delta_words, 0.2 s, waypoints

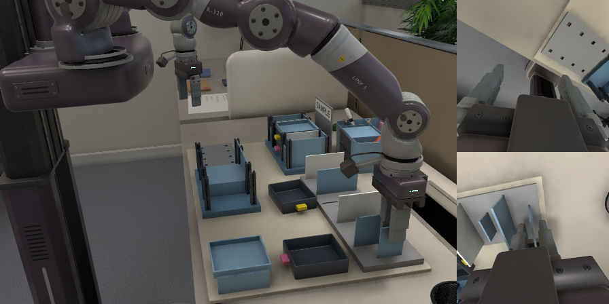R 279 450 662, 0 100 0, 15 0 -99, 22. L -144 357 1314, -1 100 -1, 48 0 -88, 94. Base. Camera 534, -2 39 92, 100 5 0

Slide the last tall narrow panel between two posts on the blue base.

R right 0 cw 1 L right 0 tipaway 0 B500500500
